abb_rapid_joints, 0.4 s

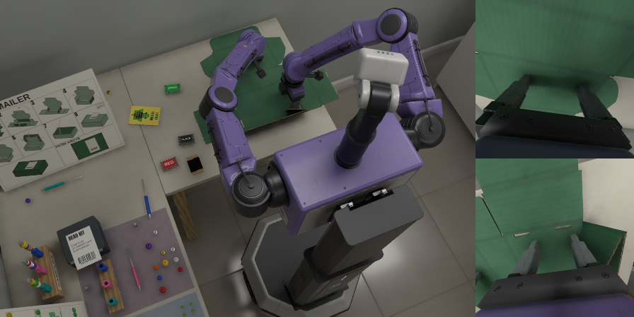R joints 113 14 41 101 -55 -54 -6, 456 -75 821, 0 0 -100, -100 1 0, 60. L joints 87 1 63 49 -69 -67 70, 654 22 818, 28 0 -96, 1 100 0, 94. Torso joints 746. Base. Camera -304 433 2321, 37 -15 -91, -37 -93 0
T_ROB_R: MoveAbsJ [112.9,13.6,41.1,100.6,-55.0,-54.0,-6.3], vmax, fine, tool0;
T_ROB_R: g_MoveTo 60.0;
T_ROB_L: MoveAbsJ [87.1,1.4,63.4,49.3,-69.3,-67.1,69.7], vmax, fine, tool0;
T_ROB_L: g_MoveTo 93.7;
Set_torso [745.9];
Set_base [0.0,0.0,0.0];

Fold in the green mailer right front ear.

T_ROB_R: MoveAbsJ [112.4,13.5,41.2,99.9,-54.5,-54.4,-6.9], vmax, fine, tool0;
T_ROB_R: g_MoveTo 60.2;
T_ROB_L: MoveAbsJ [85.1,0.3,63.3,46.6,-69.4,-66.4,68.1], vmax, fine, tool0;
T_ROB_L: g_MoveTo 94.0;
Set_torso [745.0];
